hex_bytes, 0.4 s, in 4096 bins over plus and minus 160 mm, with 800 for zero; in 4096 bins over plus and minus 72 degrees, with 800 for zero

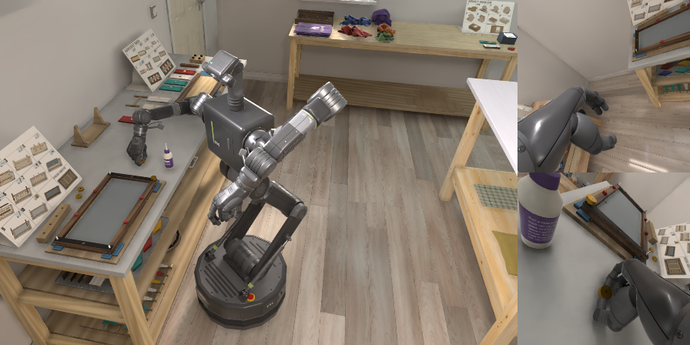R -553 1124 1496, 0 100 -1, -19 -1 -98, 10, tips 18 29 106, 18 63 107, 7 45 63, -10 39 58, -21 40 52. L -88 848 853, 0 100 0, 93 0 37, 46, tips 15 -16 124, 24 -77 125, 6 -77 125, -10 -40 66, -22 -39 60. Base. Camera 1119, 1 62 79, 100 -1 0

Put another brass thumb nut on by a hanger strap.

7F97FA759800800800FFF800800800800800800800800800800800800800800800800800800800800800855800800800800800800800800800800800800800800800800800800
